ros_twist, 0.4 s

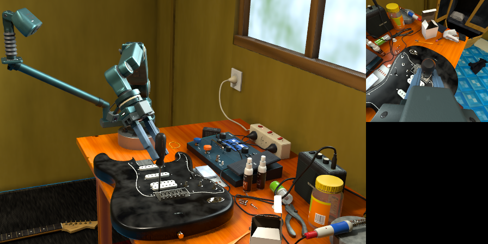R 455 -96 880, 58 31 -75, 47 -88 0, 26. Camera 1474 -485 1359, -86 38 -34, 40 92 3

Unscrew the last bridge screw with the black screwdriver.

twist: {linear: {x: -0.003, y: 0.003, z: 0.002}, angular: {x: 0.00, y: 0.01, z: -0.92}}
gripper: {position: 0.000}
